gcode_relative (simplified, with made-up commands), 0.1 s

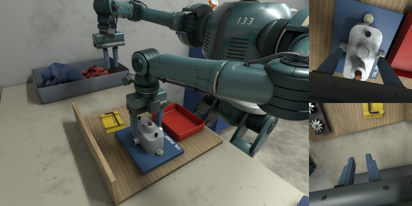R 432 -282 200, -1 0 -100, 100 1 -1, 24. L 447 23 86, 0 0 -100, -100 -1 0, 76. Base. Camera 667 398 432, -47 -72 -51, -84 54 1

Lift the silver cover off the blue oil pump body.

T2 G91 G1 X0.1 Y0.0 Z-0.5 A0.0 B0.0 C0.0 S36.1
